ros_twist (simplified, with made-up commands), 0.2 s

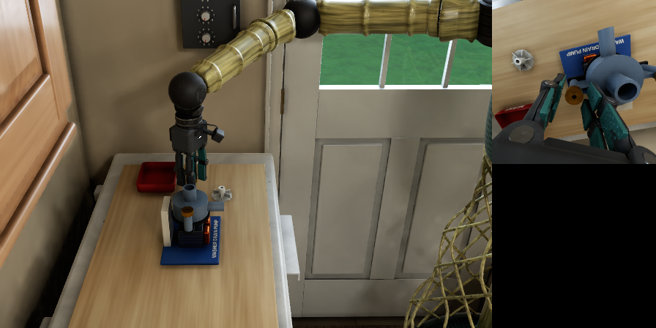R 860 -271 1011, 0 0 -100, 76 65 0, 37. Base. Camera 1138 869 1738, -30 -81 -51, -94 35 0

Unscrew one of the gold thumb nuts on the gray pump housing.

twist: {linear: {x: 0.002, y: 0.000, z: 0.003}, angular: {x: 0.03, y: -0.02, z: -1.92}}
gripper: {position: 0.037}
cmd_vel: {linear: {x: 0.000, y: 0.000}, angular: {z: 0.00}}
